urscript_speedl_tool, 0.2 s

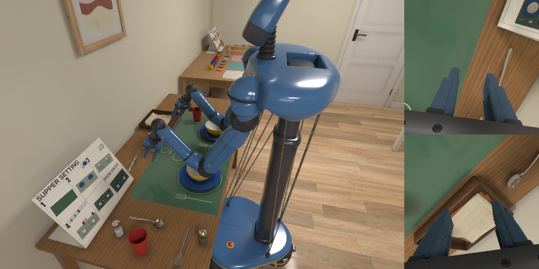R -181 819 1451, -49 87 8, -65 -30 -69, 56. L -296 843 1020, -33 94 5, -94 -33 11, 35. Base. Camera 1719, 0 56 83, 100 1 0

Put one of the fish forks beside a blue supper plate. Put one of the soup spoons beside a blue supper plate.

speedl(in_tool([0.001, 0.150, 0.084, 0.17, 0.15, 0.61]), a=5) # right
rq_move(118) # right
speedl(in_tool([-0.085, 0.030, 0.031, 0.08, -0.02, 0.00]), a=5) # left
rq_move(159) # left
set_base([0.000, 0.000, 0.00])
